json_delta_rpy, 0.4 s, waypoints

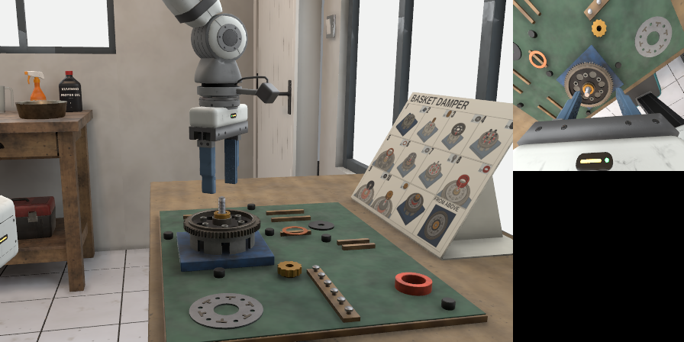R 480 225 967, 0 0 -100, -44 -90 0, 65. Base. Camera 522 -593 1155, 2 98 -21, 100 -2 0

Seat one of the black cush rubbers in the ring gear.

{"arm": {"position": {"x": 0.5, "y": -47.4, "z": -35.0}, "rotation": {"roll": -0.2, "pitch": 0.1, "yaw": -28.1}, "grip": 0.28}, "base": {"forward": 0.1, "left": 0.0, "turn_left": 0.0}}
